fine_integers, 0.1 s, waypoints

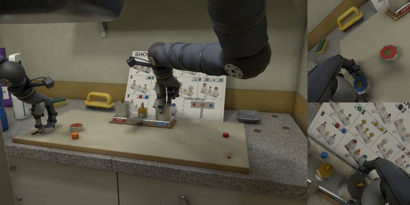R 599 -81 84, 0 0 -100, 100 -7 0, 58, tips 15 9 124, 24 82 125, 7 82 125, -10 43 56, -22 42 51. L 440 298 39, 0 0 -100, -100 -6 0, 41, tips 15 -18 124, 24 -74 125, 6 -74 125, -10 -40 66, -21 -39 60. Camera -262 -254 335, 94 23 -26, 23 -97 -1
59888,-8091,8378,-22940,-21456,0,5800,1460,891,12447,2434,8211,12550,667,8170,12538,-1005,4322,5562,-2186,4153,5084,44006,29847,3938,-22844,21552,43,4136,1519,-1756,12444,2386,-7387,12543,593,-7397,12503,-993,-3997,6621,-2090,-3921,5951

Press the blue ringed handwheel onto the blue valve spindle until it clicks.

59818,-8091,9164,-22985,-21305,34,7034,1459,298,12446,2431,8892,12546,667,8970,12538,-1005,3922,5862,-2086,3853,5383,44050,29843,3722,-22750,21583,17,3343,1519,-2156,12444,2386,-6887,12543,593,-6897,12503,-1002,-3983,6581,-2143,-3878,5914
